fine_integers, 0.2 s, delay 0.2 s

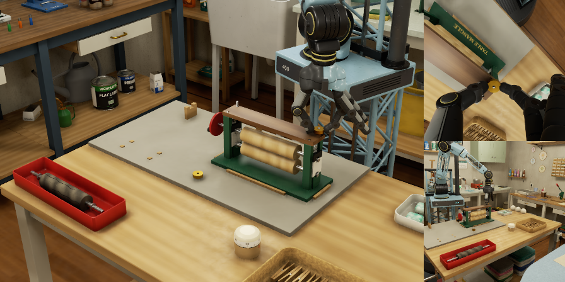R 437 408 196, 0 0 -100, -81 58 0, 22, tips 0 -25 175, 30 117 164, 0 20 177, -30 114 166. Base. Camera 1444 1498 936, -47 -75 -47, -84 54 -2
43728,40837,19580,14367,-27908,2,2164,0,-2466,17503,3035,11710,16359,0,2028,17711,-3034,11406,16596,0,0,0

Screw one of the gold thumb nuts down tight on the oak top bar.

43649,40775,19574,2457,-31265,-376,691,0,-433,16738,3034,10558,17192,0,-864,16353,-3034,10907,17017,4,0,-3
